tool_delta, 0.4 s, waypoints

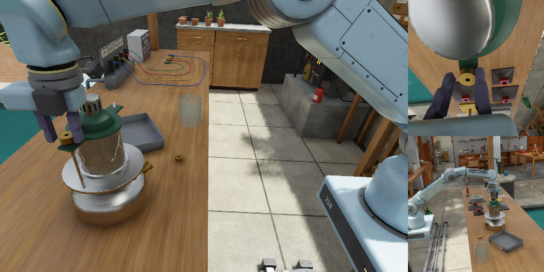R -211 224 329, 0 100 0, 100 0 4, 33. Base. Camera 460, 3 55 84, 100 -5 0

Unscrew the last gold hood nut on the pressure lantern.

R492502500500500557500 B500500500
